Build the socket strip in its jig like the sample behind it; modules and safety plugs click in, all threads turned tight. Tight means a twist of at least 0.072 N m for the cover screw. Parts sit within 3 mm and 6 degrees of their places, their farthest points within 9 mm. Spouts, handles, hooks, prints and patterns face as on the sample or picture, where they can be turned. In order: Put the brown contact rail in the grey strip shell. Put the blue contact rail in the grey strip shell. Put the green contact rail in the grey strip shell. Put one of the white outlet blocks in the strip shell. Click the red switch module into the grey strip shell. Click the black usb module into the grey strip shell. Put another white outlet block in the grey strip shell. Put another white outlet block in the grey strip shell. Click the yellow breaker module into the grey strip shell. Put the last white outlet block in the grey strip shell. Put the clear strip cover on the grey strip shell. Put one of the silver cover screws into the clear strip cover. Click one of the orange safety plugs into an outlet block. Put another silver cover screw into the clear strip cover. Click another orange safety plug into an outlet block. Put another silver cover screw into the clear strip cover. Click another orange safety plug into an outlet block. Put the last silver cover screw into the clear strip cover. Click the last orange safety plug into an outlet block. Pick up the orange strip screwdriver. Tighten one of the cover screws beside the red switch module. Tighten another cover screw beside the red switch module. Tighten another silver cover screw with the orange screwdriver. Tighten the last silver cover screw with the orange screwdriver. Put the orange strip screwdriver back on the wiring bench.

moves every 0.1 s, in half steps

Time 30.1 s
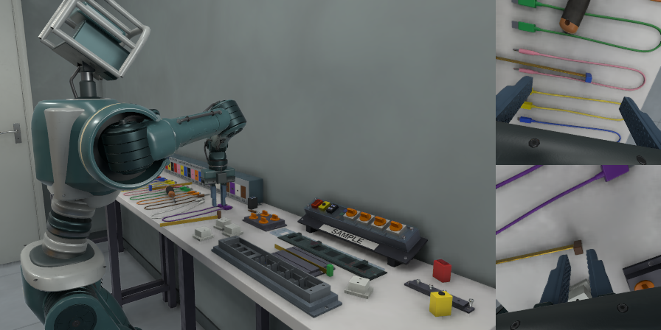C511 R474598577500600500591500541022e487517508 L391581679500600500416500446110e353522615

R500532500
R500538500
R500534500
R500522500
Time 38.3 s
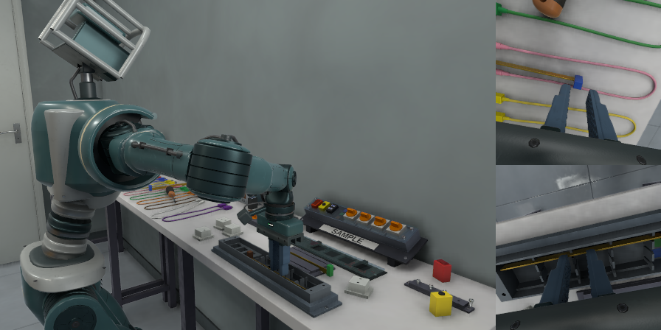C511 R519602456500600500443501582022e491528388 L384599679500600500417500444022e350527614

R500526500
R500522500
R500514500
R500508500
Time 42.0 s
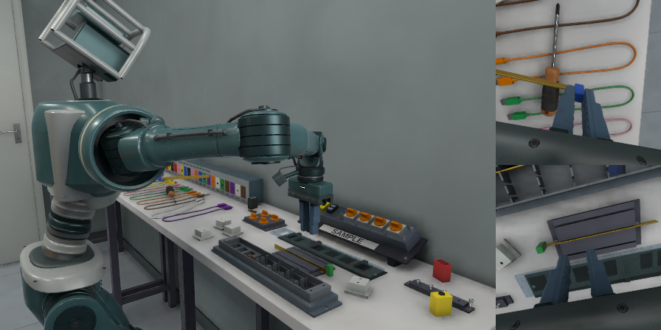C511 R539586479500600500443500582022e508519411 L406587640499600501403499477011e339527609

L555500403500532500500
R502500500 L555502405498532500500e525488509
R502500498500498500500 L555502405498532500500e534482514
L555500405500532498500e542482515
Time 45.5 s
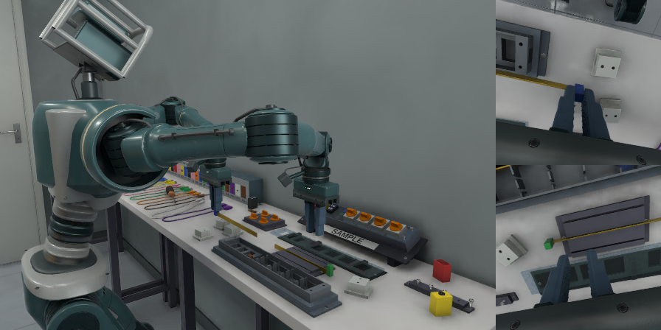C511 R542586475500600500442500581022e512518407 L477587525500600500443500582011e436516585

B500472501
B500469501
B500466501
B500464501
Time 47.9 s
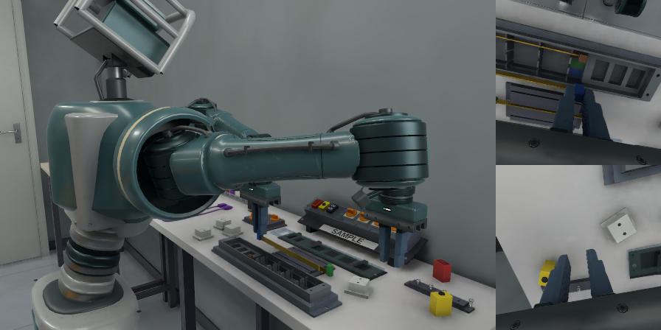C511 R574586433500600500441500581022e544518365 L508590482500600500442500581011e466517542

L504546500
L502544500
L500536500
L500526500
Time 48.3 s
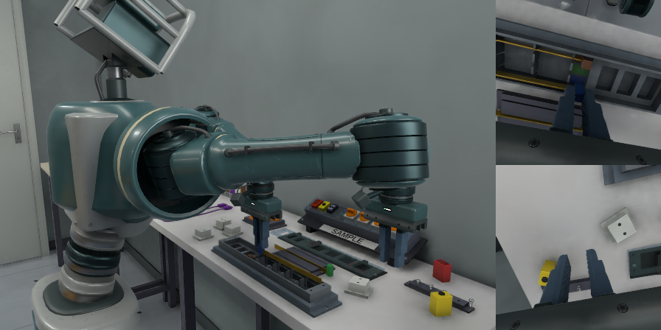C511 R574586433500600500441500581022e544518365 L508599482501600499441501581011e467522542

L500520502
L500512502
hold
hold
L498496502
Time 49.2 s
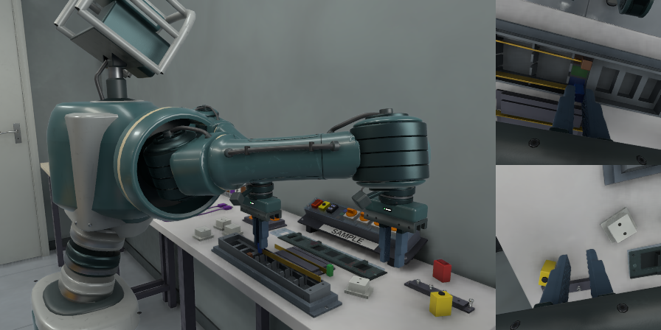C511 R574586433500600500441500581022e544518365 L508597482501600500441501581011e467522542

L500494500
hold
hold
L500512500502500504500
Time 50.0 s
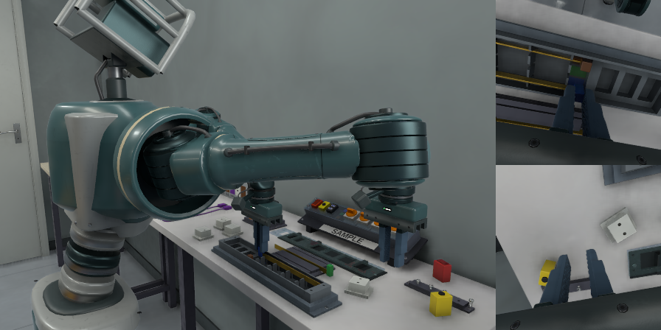C511 R573586433500600500441500581022e544518365 L508601482499600502441498581011e469523540

hold
L498506500
hold
L500500500500500500500
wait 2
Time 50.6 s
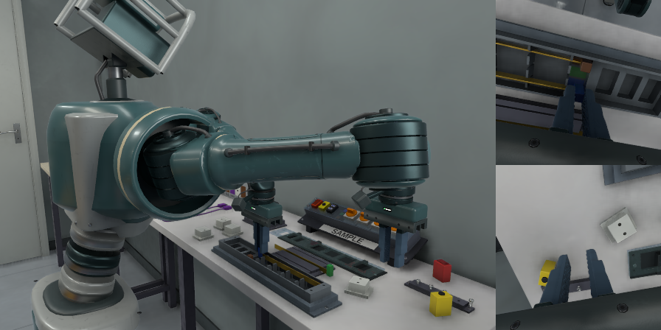C511 R574586433500600500441500581022e544518365 L508601482499600501441498581011e468524541

hold
L500500500500500500511
hold
hold
hold
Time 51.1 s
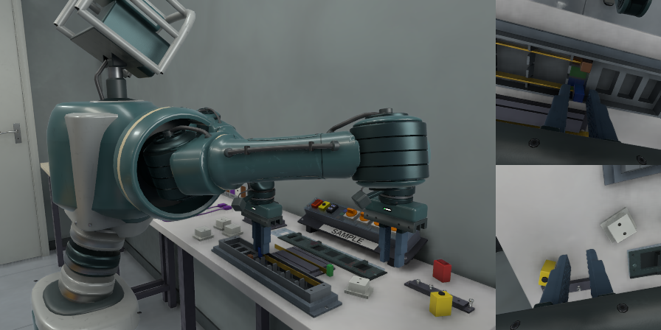C511 R574586433500600500441500581022e544518365 L508601482499600501441498581022e468524541

hold
hold
L500498500
L502488498502500502500
L503474494
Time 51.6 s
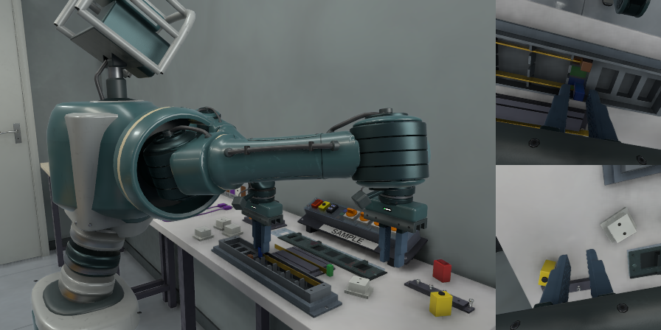C511 R574586433500600500441500581022e544518365 L508599482498600502441497581022e469523540

L518476468
L538488435498500498500
L552498411
L557500408498500498500
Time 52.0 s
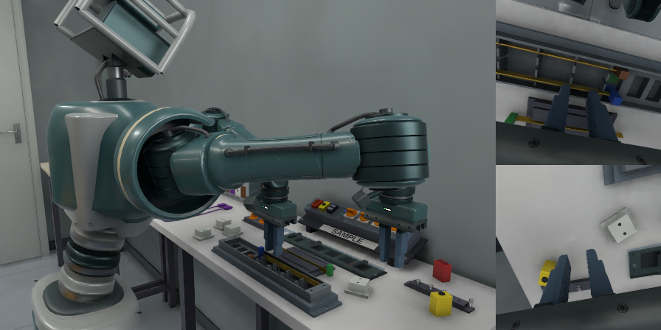C511 R574586433500600500441500581022e544518365 L517597468499600501441498581022e476523530

L545512426
L527530454498500498500
L514538480
L505534495498500498500
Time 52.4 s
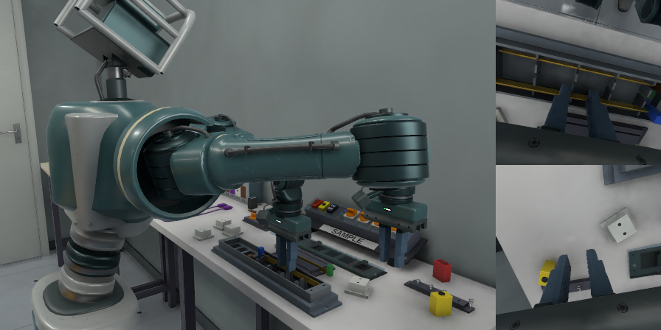C511 R574586433500600500441500581022e544518365 L522602460499600501441499581021e481528519

L502528500
L502528500
L502522500
hold
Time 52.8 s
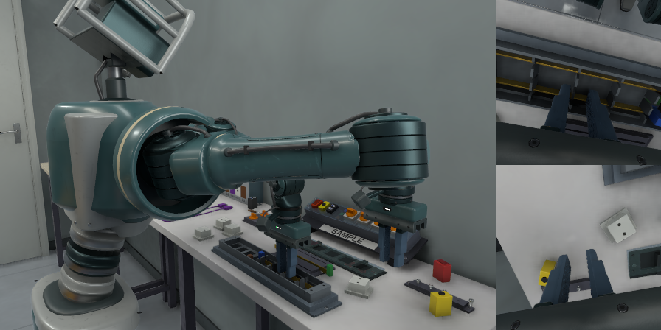C511 R573586433500600500441500581022e544518365 L522605460500600500441500581021e481530519

L500506500
L500498500
hold
L500498500
L500498502
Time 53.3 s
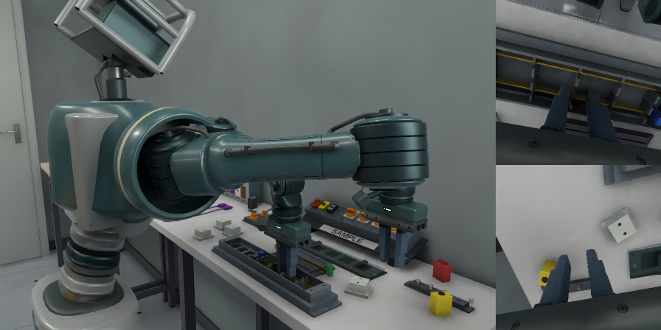C511 R574586433500600500441500581022e544518365 L522605460500600500441500581022e481530519

hold
hold
hold
L500486500
L498468502
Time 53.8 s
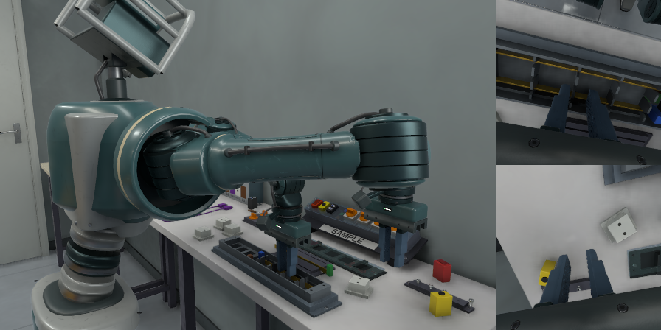C511 R574586433500600500441500581022e544518365 L523604460500600500441500581022e481529519

L493450507500498500500
L486444516500494500500
L472452536500482500500
R498500502 L462468551500472500500
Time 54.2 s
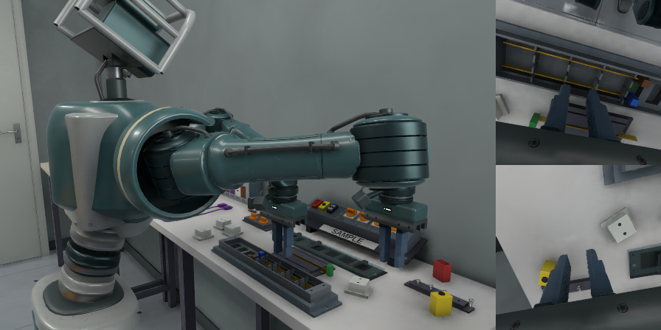C511 R574586433500600500441500581022e544518365 L519593464500600500436500577022e478523524

R488502516 L457486558500466500500
R476506533 L458496555500462500500
R460510555 L458500555500462500500
R446514573500502500500 L458500555500462500500
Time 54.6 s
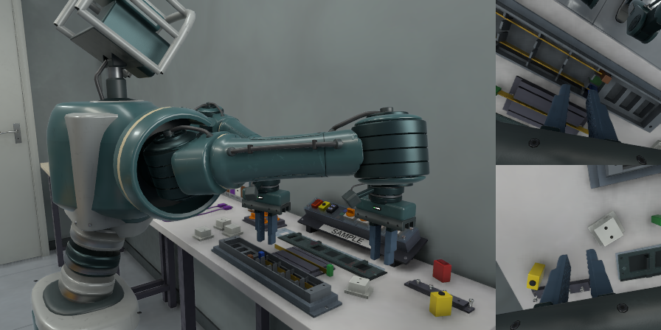C511 R569587439500600500441500581022e546518369 L510591475501600500418501558022e471520537

R437516582 L458500555500462502500e460486549
R436516586e521488576 L460500555500462502500
R438520584 L460500553500464500500
R443522575 L460500553500464500500
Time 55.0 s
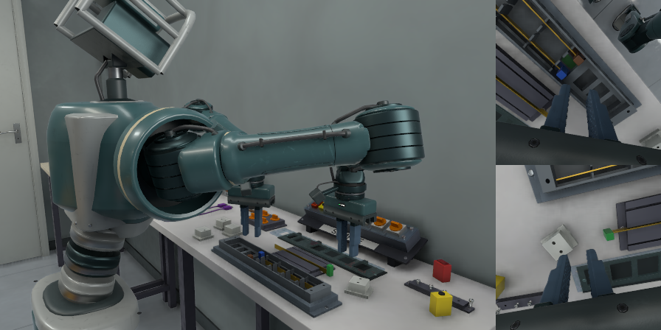C511 R555591457500600500442501581022e550516385 L501591487500600500406500533022e461517547

R460528551502502502500 L458500553500462500500
R479528529 L458500555500462500500
R493520511 L458502555500462500500
L460502553500464502500
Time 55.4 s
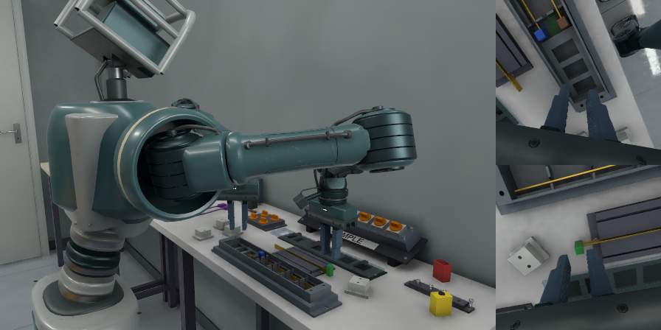C511 R550596465500600500442500582022e552519393 L492591498501600499400501506022e449517557

L460500553500464502500
L460500553502462500500
L458500555502462500500e435494528
L458500555500462500500e429492527
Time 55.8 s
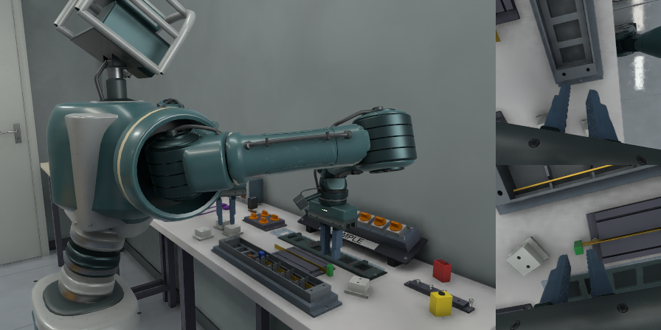C511 R550596465500600501443499582022e552519393 L483592509500600500402500479022e436517564

L458500553500464500500
L458500553500464500500
L460500553500462500500
L460504555500464500500
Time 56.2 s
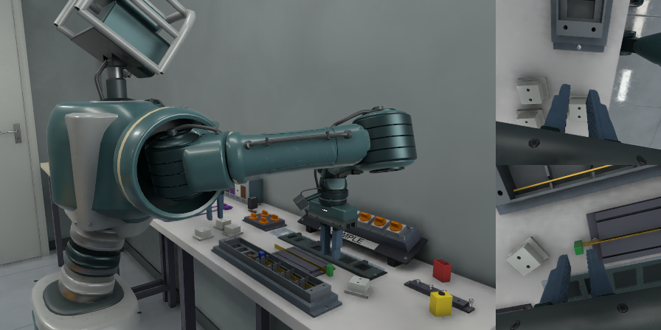C511 R550596465500600501442499582022e552519393 L474591520501600500412500453022e419517568

L457514558500468502500
L456524556500474502500
L471532540500484500500
L487532522
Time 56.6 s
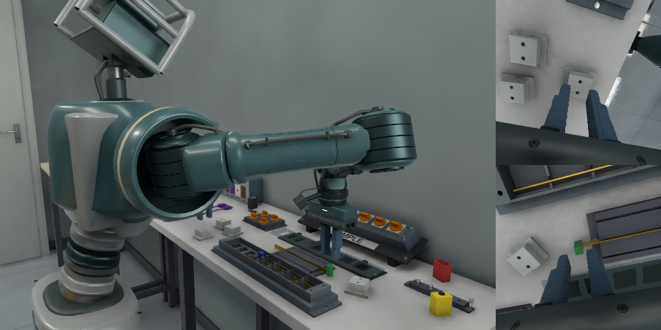C511 R550596465500600501442499582022e552519393 L466596531500600500422500437022e404521569

L495520509
hold
hold
hold
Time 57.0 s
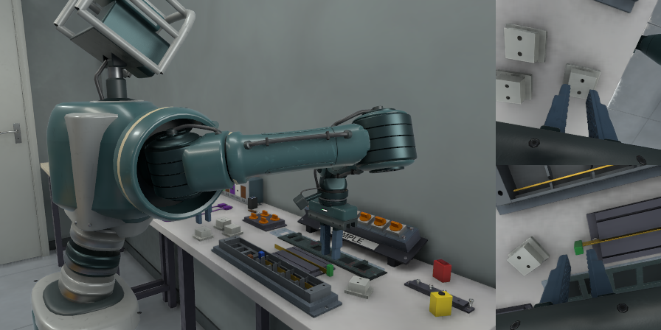C511 R550596465500600500442499582022e552519393 L465599532500600500423500437022e403523569

R500516500
R500534500
R500540500
R500532502
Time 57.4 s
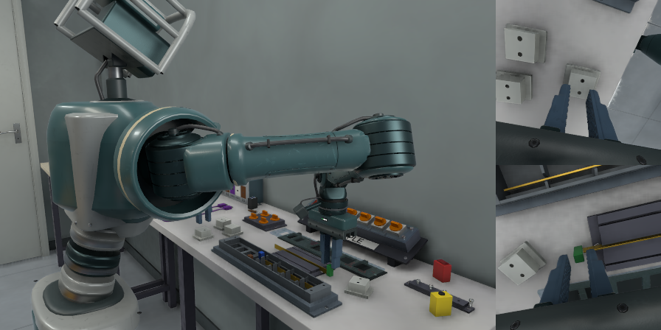C511 R550602465500600500442500582022e552521394 L465599532500600500422500437022e403522569

R500518500
hold
hold
hold
R500500500500500500478
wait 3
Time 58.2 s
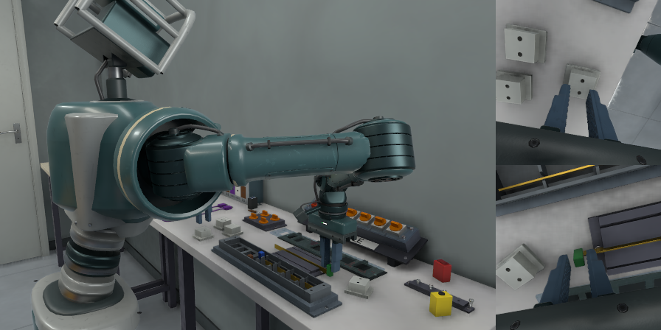C511 R550604465500600500442500582022e552522394 L465598532500600500422500437022e403522569

hold
hold
hold
hold
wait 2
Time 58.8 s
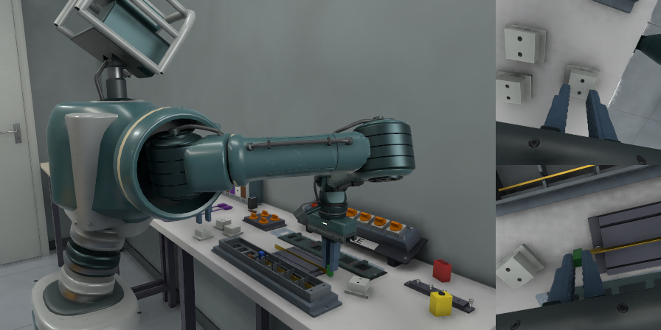C511 R550604465500600500442500582011e552522394 L465598532500600500422500437022e403522569

R500484500
R500466500
R494448503
R487442506500504500500
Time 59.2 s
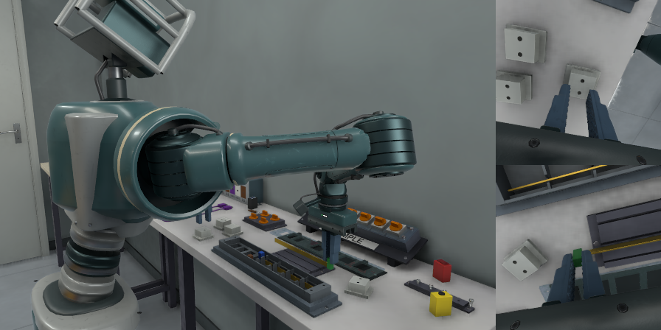C511 R549598465500600501442499582011e552520393 L465598532500600500422500437022e403522569

R481450506498514500500
R479464507498526500500e497474508
R479478507500534500500
R483486506500536500500
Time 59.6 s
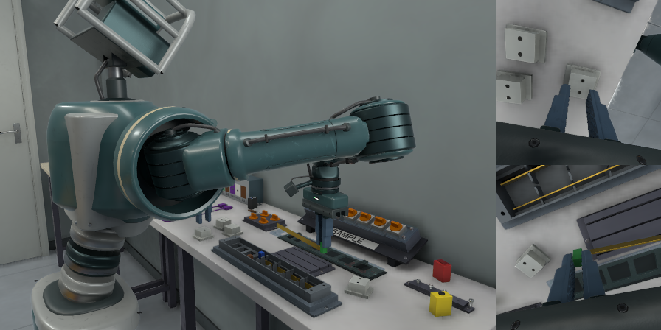C511 R545589466500600500457500590011e551515394 L465598532500600500422500437022e403522569

R485492506500536500500
R485494506500538500500
R483494506500540500500
R483494506500538500500
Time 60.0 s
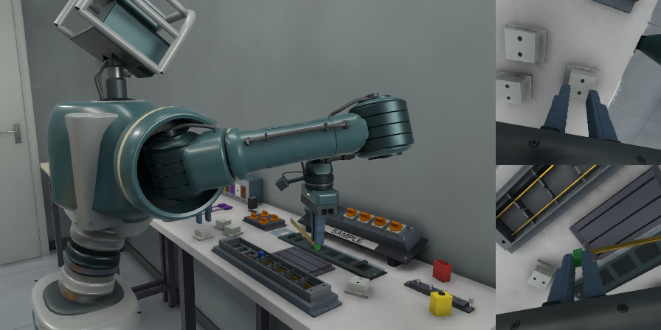C511 R542588467500600500484500599011e551514396 L465598532500600500422500437022e403522569

R483496506502538500500
R483498506502538500500
R485498506500538500500
R485498506500538500500e498490514
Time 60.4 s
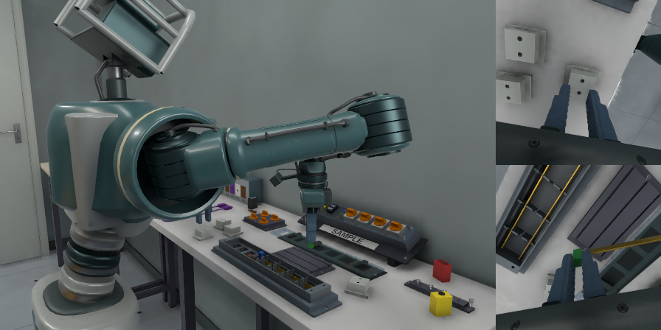C511 R538587469500600500512500599011e551513397 L465598532500600500422500437022e403522569

R483498506500538500500
R482500504500540502500
R482500504500540502500
R483500506500538500500
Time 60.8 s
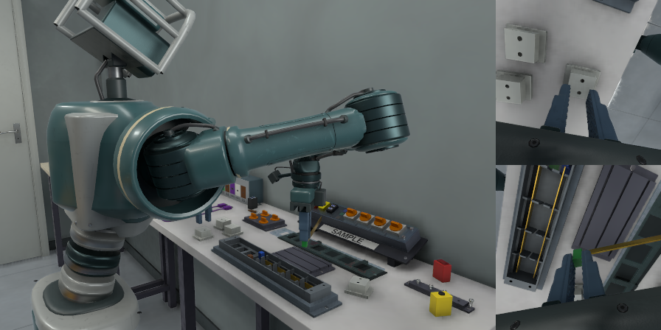C511 R534587470500600500539500592011e551512399 L465598532500600500422500437022e403522569

R483500508500538500500
R483500506500538500500
R482500504500538500500
R483500506502538500500e497490510
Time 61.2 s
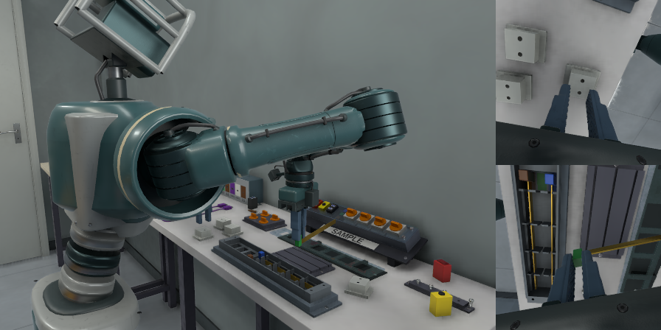C511 R531587471500600500563500578011e551511402 L465598532500600500422500437022e403522569

R483500506502538500500
R485500506500540500500
R485500506500540500500
R483498506500538500500
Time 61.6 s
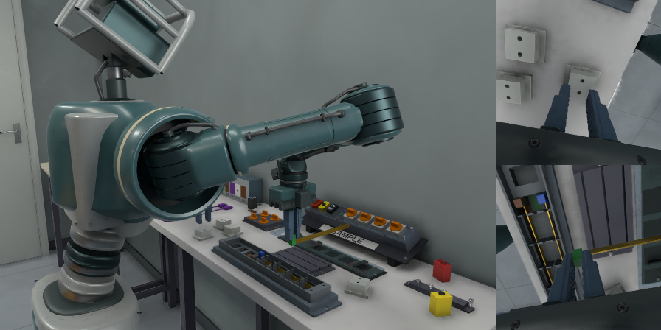C511 R527587472500600500583500556011e550510404 L465598532500600500422500437022e403522569

R483498506500538500500
R483500506500538500500
R483500506500538500500
R485500506500538500500
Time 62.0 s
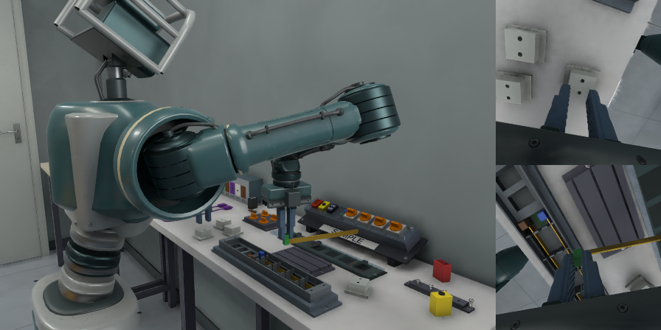C511 R523587473500600500595500531011e550509407 L465598532500600500422500437022e403522569

R485500506500538500500e496488515
R483500506500540500500
R483500506500538498500
R482500504500538500500
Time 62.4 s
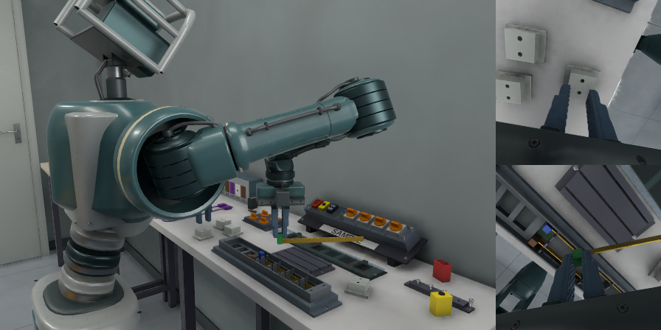C511 R520587475500600500600500503011e549507410 L465598532500600500422500437022e403522569

R482500504500538500500
R483500506500538500500
R485500506500538500500
R485500506500540500500
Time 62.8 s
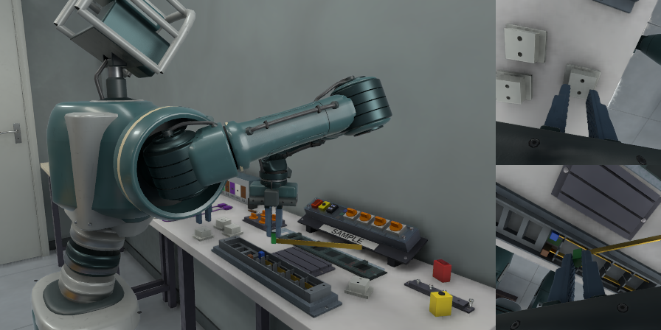C511 R516587476500600500597500475011e548507413 L465599532500600500422500437022e403522569

R483500506500540500500
R483500506500538500500
R483502506500538500500
R483502506500538500500e492490517
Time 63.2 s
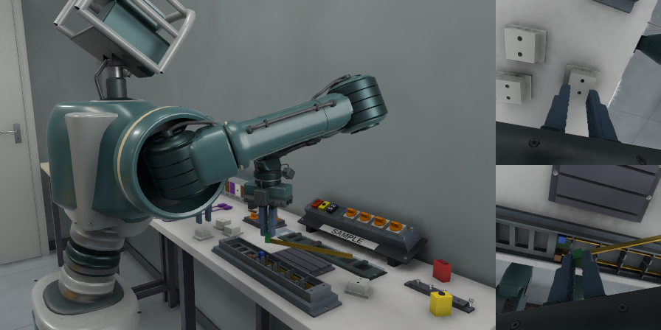C511 R513587477500600500586500449011e547506416 L465598532500600500422500437022e403522569

R482504504500538500500
R484504504500538500500 L500500500
R481506506500538500500
R479510509500536500500
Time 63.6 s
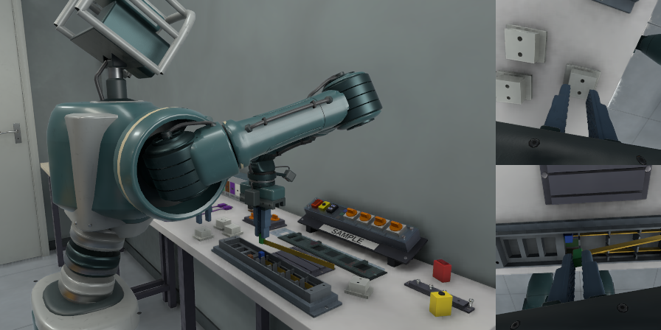C511 R509588478500600500568500427011e546504419 L465598532500600500422500437022e403523569

R481520506500526500500
R484526504500516500500
R490520503
hold
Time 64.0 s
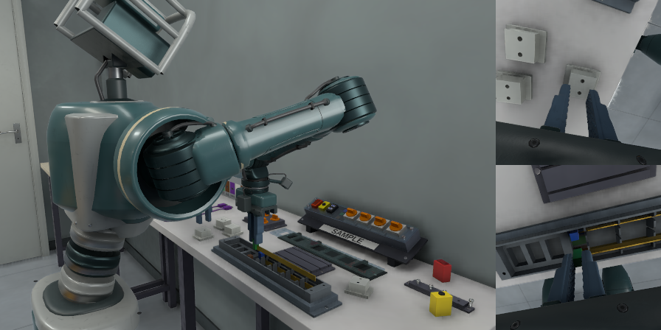C511 R505593479500600500558500418011e545506424 L465599532500600500422500437022e403523569

hold
hold
R500510502
R500522504498502500500
R500528504
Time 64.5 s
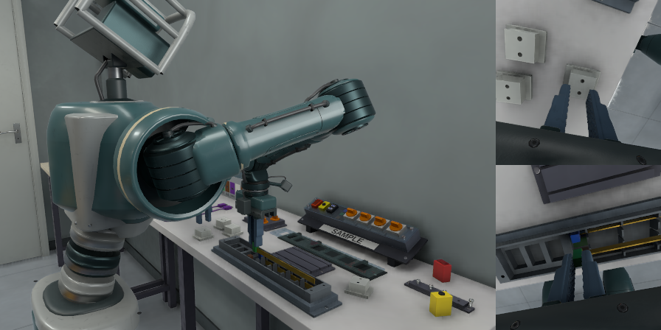C511 R505595480499600500557500418011e545508425 L465599532500600500422500437022e403523569

R500526502
R498520500
R500516500
R500510500
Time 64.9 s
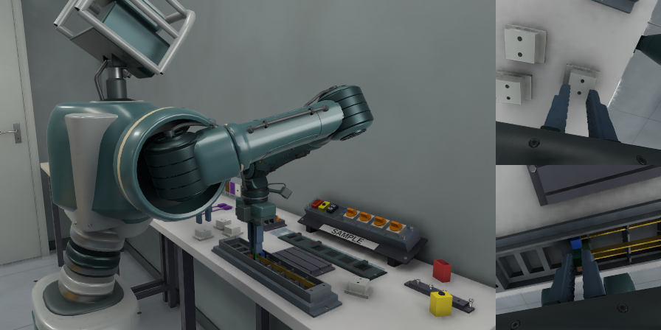C511 R505599480500600499557499418011e545510427 L465598532500600500422500437022e403523569

R500506500
hold
hold
R500502500502500502511
hold
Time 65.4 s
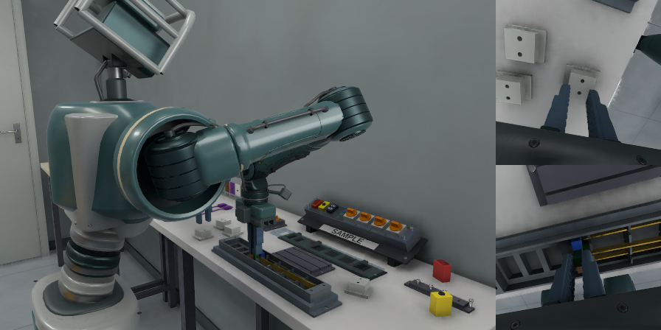C511 R505600480500600499557499418014e545511427 L465599532500600500422500437022e403523569

hold
hold
hold
hold
R502490498
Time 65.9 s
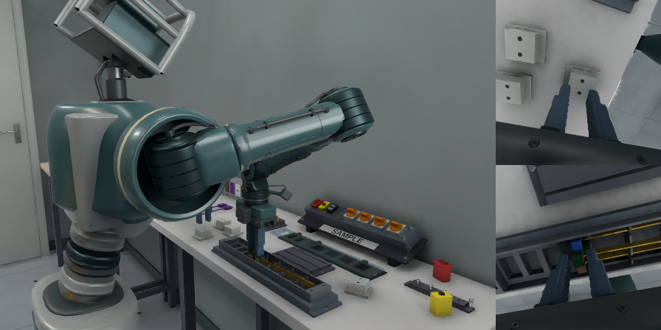C511 R505600480499600500557500418022e545511426 L465599532500600500422500437022e403523569

R503474496
R515470476e504474467
R536484445
R555496421
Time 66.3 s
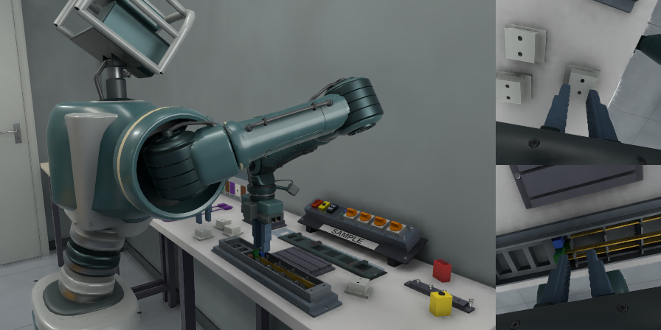C511 R511595472499600500557500418022e547507419 L465599532500600500422500437022e403522569

R562500410
R551508423500500498500
R532524448
R517536474
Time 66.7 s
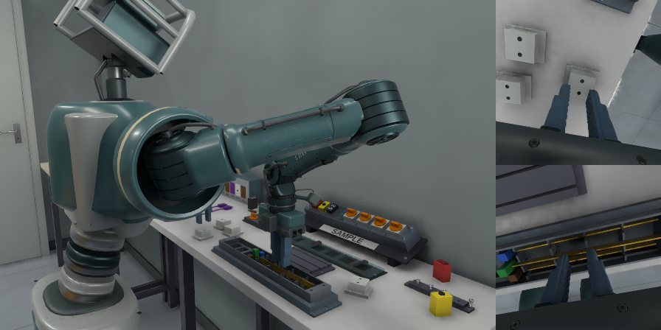C511 R520599458500600500557500418022e550509399 L465599532500600500422500437022e403523569

R507536491
R502530498e503510510
R502530500e503510512
R502524500e503510508
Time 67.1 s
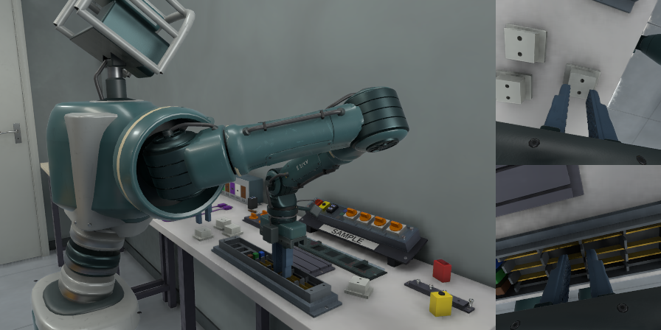C511 R521604458500600500557500418022e551511400 L465598532500600500422500437022e403522569

Re501506506
R502506500
R502500500
R502498500
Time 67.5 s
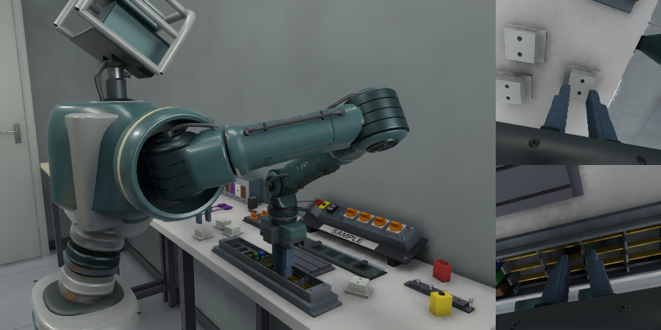C511 R521604458500600500557500418022e551511400 L465599532500600500422500437022e403523569

hold
hold
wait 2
R500498500 L500500500500500500525
hold
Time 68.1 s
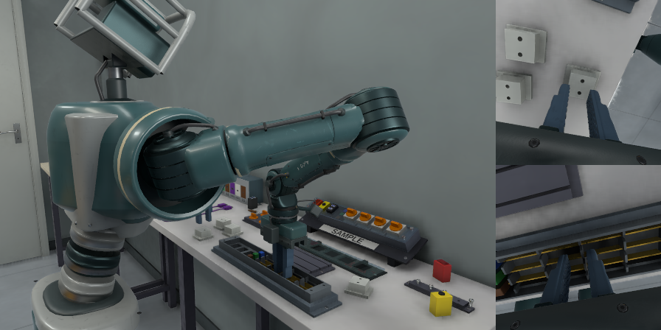C511 R521604458500600500557500418022e551511400 L465598532500600500422500437028e403523569

hold
hold
hold
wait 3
L500504500
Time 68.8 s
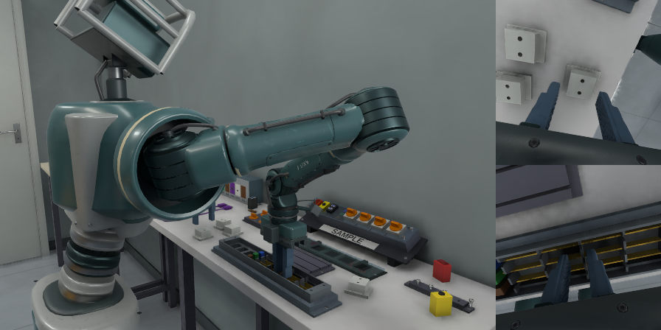C511 R521604458500600500557500418022e550511400 L465598532500600500422500437047e403523569

L498518498500498500500
L494534497
L496540498e508510501
L498536500e510506501
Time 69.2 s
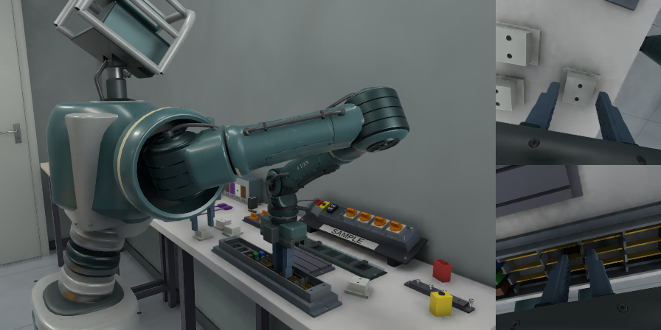C511 R521604458500600500557500418022e551511400 L464604532500600500423500436047e404525569

L500520500
L500508500
hold
hold
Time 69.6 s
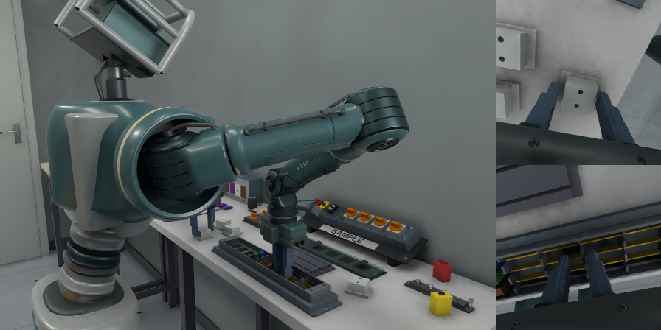C511 R521604458500600500557500418022e551511400 L464607532500600500423500436047e405525569

L500498500500500500460
L500498500500500500460
L500500500500500500460
L500500500500500500464
